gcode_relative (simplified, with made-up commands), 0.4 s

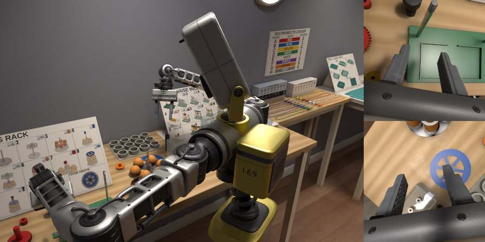R 441 -135 1124, -24 40 -88, 86 50 0, 51. L 435 406 1001, 48 -32 -82, -49 -87 6, 40. Base. Camera -304 738 1617, 54 -73 -41, -80 -59 0

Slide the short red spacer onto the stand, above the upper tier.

T2 G91 G1 X52.9 Y40.6 Z-13.8 A4.0 B6.6 C13.0 S40.4
